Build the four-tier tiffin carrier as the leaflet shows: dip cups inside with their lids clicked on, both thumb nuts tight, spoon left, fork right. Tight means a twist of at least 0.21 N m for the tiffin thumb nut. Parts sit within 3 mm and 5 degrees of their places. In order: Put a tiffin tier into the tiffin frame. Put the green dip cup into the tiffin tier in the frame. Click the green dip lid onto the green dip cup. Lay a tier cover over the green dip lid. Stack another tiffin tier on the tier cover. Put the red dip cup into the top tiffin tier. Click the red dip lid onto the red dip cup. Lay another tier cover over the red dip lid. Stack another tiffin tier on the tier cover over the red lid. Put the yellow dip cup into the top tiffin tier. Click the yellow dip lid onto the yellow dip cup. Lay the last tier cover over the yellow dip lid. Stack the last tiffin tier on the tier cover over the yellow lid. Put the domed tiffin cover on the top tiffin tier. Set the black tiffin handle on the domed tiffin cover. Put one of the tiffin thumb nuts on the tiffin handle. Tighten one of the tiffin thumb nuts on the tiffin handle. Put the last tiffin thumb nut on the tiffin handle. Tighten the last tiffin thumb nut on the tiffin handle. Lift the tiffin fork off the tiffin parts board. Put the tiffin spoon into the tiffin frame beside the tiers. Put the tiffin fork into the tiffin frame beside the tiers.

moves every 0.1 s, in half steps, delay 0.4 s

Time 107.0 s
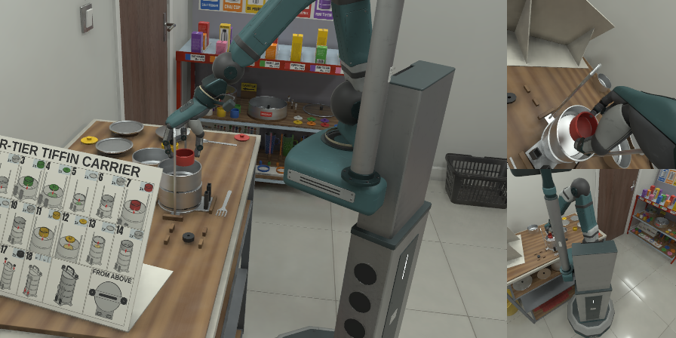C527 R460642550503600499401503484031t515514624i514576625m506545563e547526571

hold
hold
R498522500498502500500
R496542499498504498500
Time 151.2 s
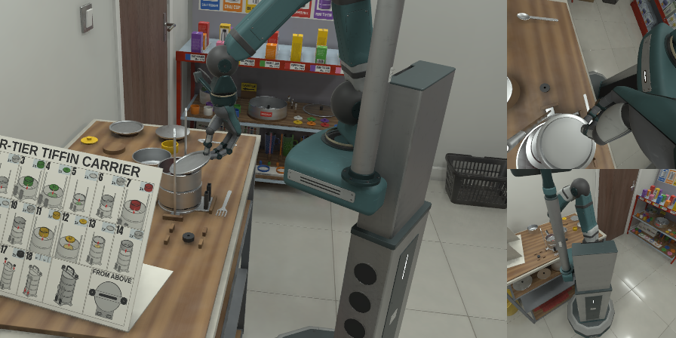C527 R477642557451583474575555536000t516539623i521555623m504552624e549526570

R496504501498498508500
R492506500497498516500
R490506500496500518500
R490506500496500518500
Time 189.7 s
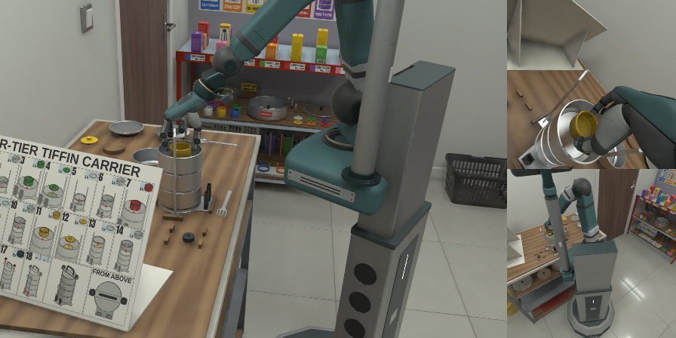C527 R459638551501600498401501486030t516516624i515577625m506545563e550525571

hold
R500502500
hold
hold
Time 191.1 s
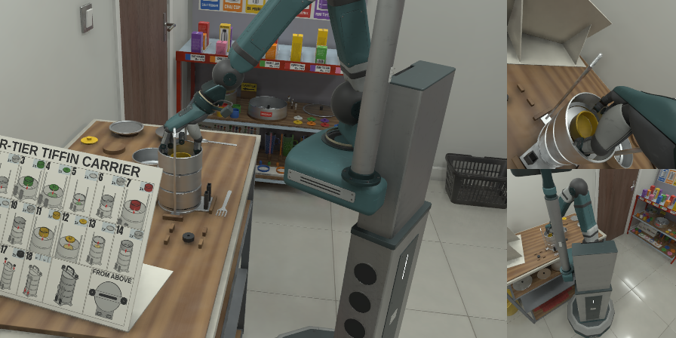C527 R459644551501600498401501486034t516513624i515579625m506545563e545527570

R500484500
R500470500t499498500
R500456500
R502452500m500500502
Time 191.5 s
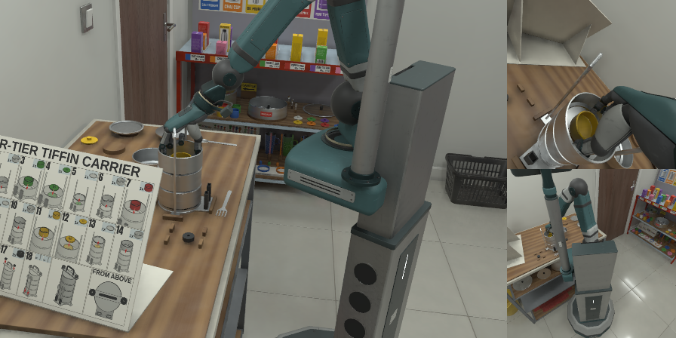C527 R459644551501600498401501486037t516511624i515583625m506544566e545527570

R500454500t500501500m500500504
R500468500t500501500m500500506
R500484500m500500505
hold
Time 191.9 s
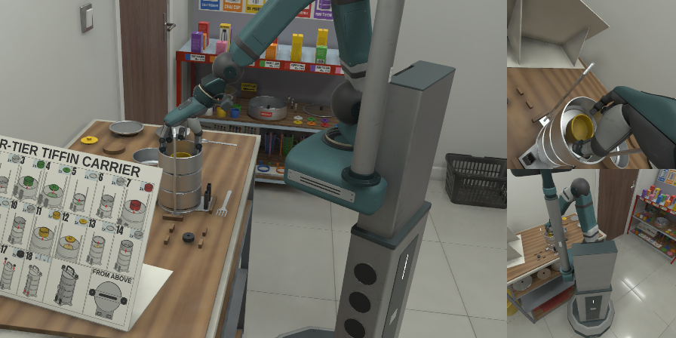C527 R459639551501600498401501486039t515509624i515583625m506544567e549526571

Rm500500502
hold
Rt500499500i500502500
Rt500495501i500507501
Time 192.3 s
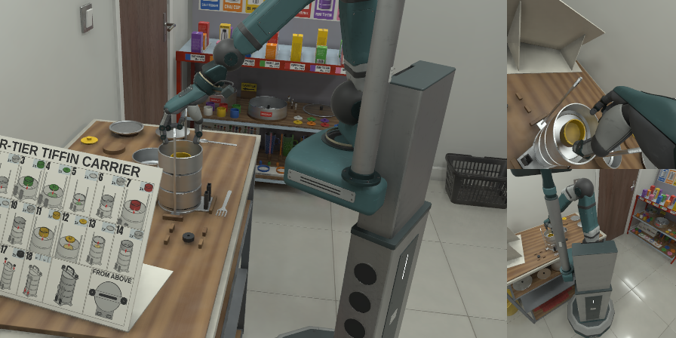C527 R459632551501600498401501486039t515510624i515583625m506543572e555525572

Rt500487501i500515500
Rt500482499i500516499
Rt500483498i500515498
hold
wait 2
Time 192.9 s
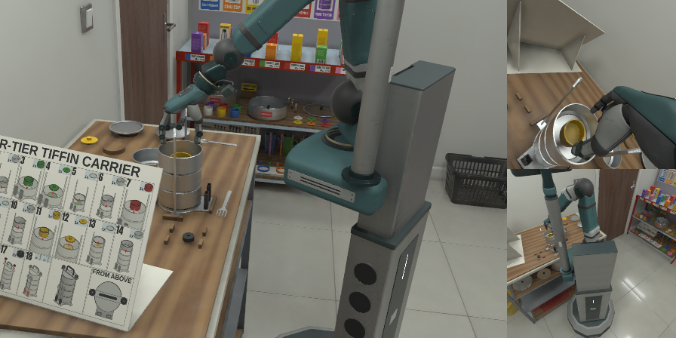C527 R459632551501600498401501486048t515504625i515591626m506543574e555525572

hold
R480482508501504496500t500511501i500487501
R457466517500510492500
R429470534498516491500t500514501i500488500
R411484551498520491500t500511496i500490489
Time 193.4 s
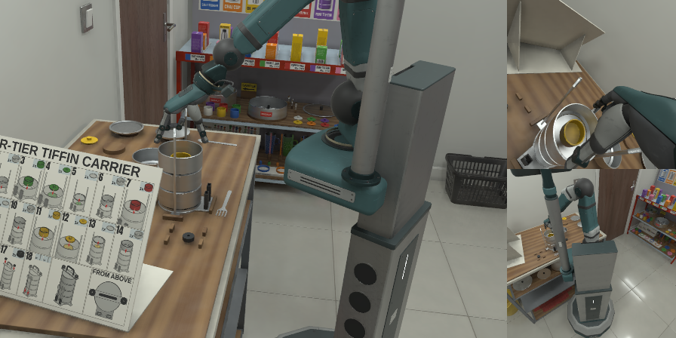C527 R459632551501600498401501486071t515488623i515604624m506543574e555525572

R403500563499518494500t500512489i501488483
R405510570500516498500t501513483i501490484
R410516575502516502500i501491491
R414520578502514502500t501511491i501490497
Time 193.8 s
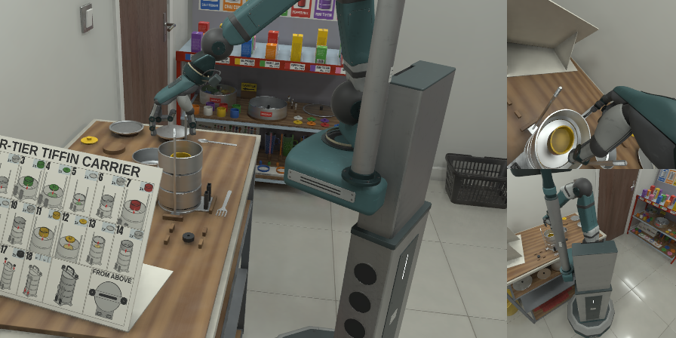C527 R451627554505600497400505492053t515499624i515591625m506543574e550525572

R415526582503512505500t501511497i501493500
R419530583503510507500t501510499i501495500
R422532586504510509500t500502500i501496500
R424534586504510509500i500497500
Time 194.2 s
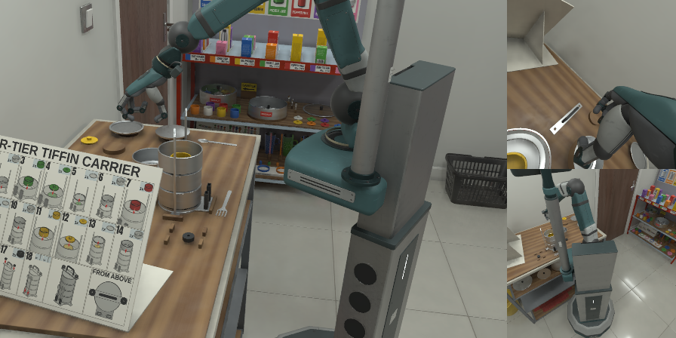C527 R432628567508600496400508504030t516515610i516577608m506543574e533530573

R427538584504508509500t500498500
R429540585504508509500t500503500
R432544588504508509500t500500499i500498499
R436546589504508509500t500503499i501496499m500500498
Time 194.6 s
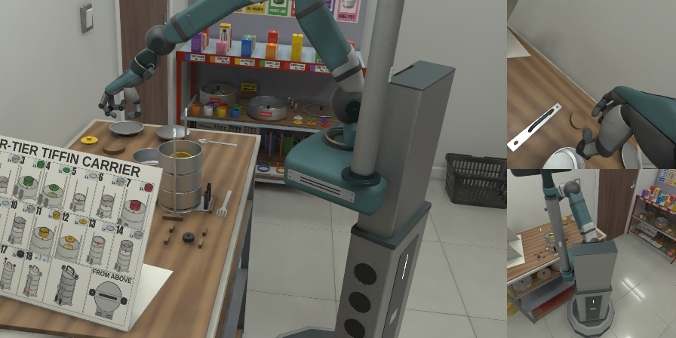C527 R414634583505600497401505512016t517525607i517569608m506543574e518538578

R438550587504508509500t500500499i500499499m501500500
R440552587505508507500t500503499i500498499m500500499
R443556586505508507500t500502501i499502501m500500501
R447558587503510507500
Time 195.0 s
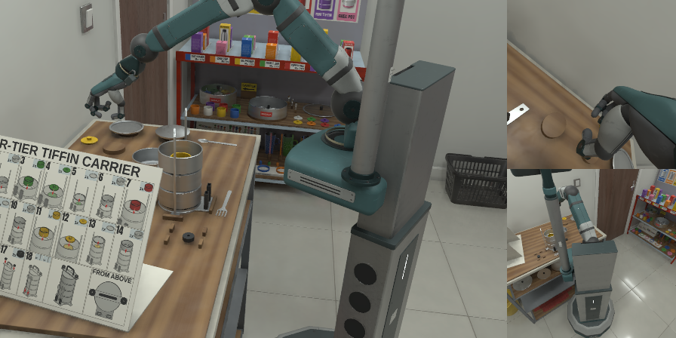C527 R399642600500600499402500519015t517525607i517567608m506543574e506549585

R451562588503510507500i500502501m500500501
R453564584501510506500
R462560572499510504500
R472550555499508504500
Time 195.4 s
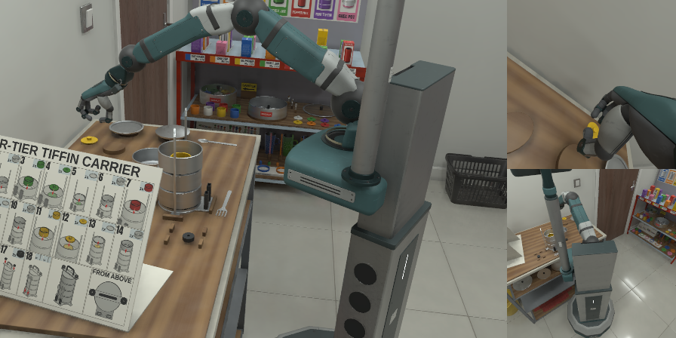C527 R385654619496600502403496525012t517527606i517565607m506543573e493570595

R485528534
R495510513
hold
hold
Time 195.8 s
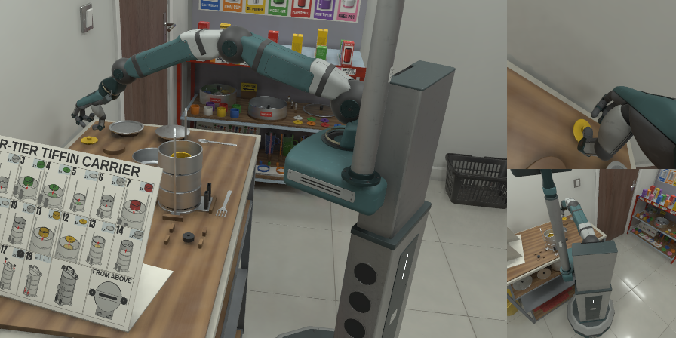C527 R377665634495600502405494531012t517528607i518567608m506543574e488586600

hold
hold
hold
R500518500498502500500
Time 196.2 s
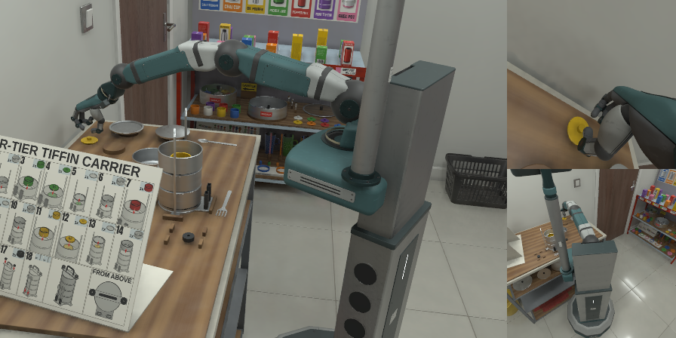C527 R375669638493600503406493533012t517528607i518567608m506543574e487593602

R500536500
R500540500
R500526502
R502514500
hold
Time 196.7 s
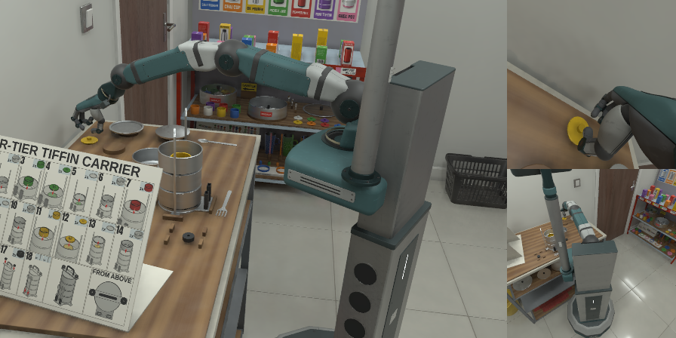C527 R375670638493600502406493534012t517528607i518567608m506543574e487594602

hold
Rt500504500i500495500
hold
Rt501504500i501495500
